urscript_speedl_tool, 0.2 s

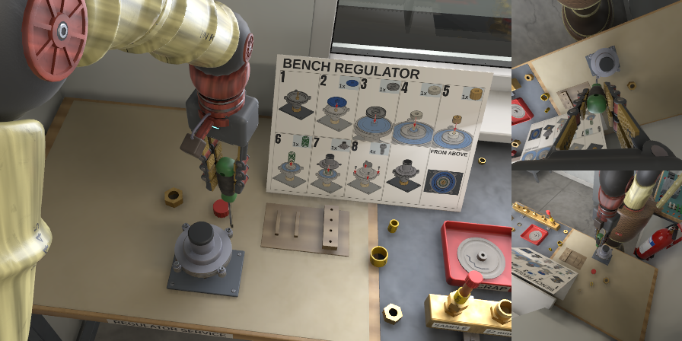R -43 687 520, 0 100 1, -91 0 41, 30. Camera 950, 0 79 61, 100 -1 0

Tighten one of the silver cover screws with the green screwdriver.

speedl(in_tool([-0.006, -0.004, -0.001, -0.02, 0.00, -2.23]), a=5)
rq_move(214)
